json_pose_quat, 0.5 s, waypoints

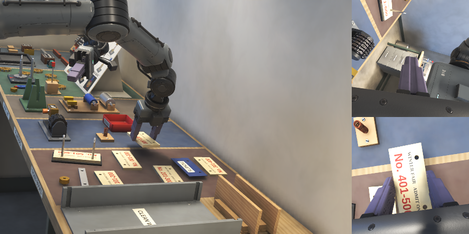R 606 -67 57, -1 39 -92, 100 3 0, 55. L 413 97 187, -53 -77 -34, -20 -28 94, 0. Base. Camera 0 -1491 577, 43 86 -28, 90 -40 15
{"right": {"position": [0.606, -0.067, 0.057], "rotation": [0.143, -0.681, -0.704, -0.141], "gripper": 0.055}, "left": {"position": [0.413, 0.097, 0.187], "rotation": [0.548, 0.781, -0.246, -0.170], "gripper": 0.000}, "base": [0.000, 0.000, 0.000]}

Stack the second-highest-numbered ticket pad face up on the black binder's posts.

{"right": {"position": [0.468, -0.098, 0.107], "rotation": [0.006, -0.829, -0.549, -0.111], "gripper": 0.045}}
